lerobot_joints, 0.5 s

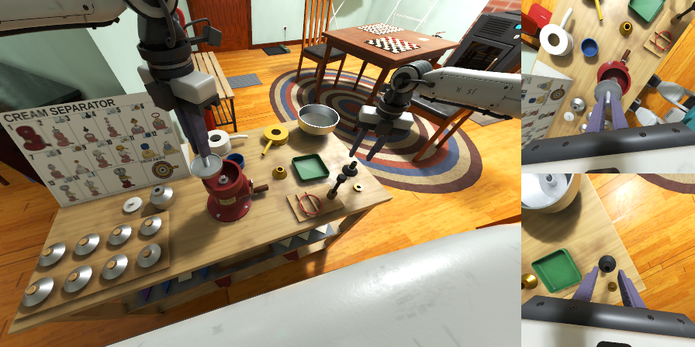R joints 100 70 -110 85 -86 79 -131, 465 -473 82, 1 0 -100, -56 -83 0, 46. L joints 114 15 -100 85 -67 89 -159, 459 34 243, 0 1 -100, -73 -68 0, 13. Torso joints 268. Base. Head -15 52. Camera 143 -20 520, 60 -16 -78, -26 -96 0
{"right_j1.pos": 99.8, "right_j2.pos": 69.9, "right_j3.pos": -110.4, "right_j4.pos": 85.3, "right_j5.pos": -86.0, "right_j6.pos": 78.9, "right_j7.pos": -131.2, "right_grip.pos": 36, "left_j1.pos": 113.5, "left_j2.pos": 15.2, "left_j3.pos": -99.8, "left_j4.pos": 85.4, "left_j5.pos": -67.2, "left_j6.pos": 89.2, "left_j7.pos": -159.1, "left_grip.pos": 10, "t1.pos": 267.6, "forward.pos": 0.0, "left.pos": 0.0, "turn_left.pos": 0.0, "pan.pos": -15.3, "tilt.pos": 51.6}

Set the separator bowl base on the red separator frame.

{"right_j1.pos": 99.8, "right_j2.pos": 69.9, "right_j3.pos": -110.4, "right_j4.pos": 85.3, "right_j5.pos": -85.9, "right_j6.pos": 78.8, "right_j7.pos": -131.3, "right_grip.pos": 36, "left_j1.pos": 112.2, "left_j2.pos": 10.7, "left_j3.pos": -99.1, "left_j4.pos": 82.9, "left_j5.pos": -67.5, "left_j6.pos": 88.5, "left_j7.pos": -158.5, "left_grip.pos": 0, "t1.pos": 267.7, "forward.pos": 0.0, "left.pos": 0.0, "turn_left.pos": 0.0, "pan.pos": -15.3, "tilt.pos": 51.6}
